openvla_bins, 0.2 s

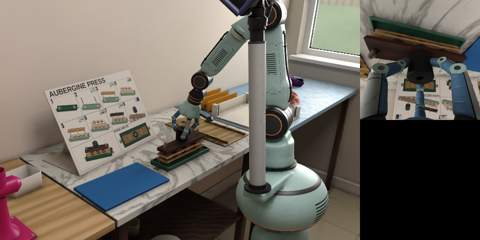R 11 51 1584, -30 83 46, -82 2 -57, 47, tips 0 -31 146, 28 16 146, -28 16 146. Base. Camera 721, 5 -93 -36

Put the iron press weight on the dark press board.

128 132 130 129 128 128 59 128 128 128 128 128 128 127 127 129 128 128 128
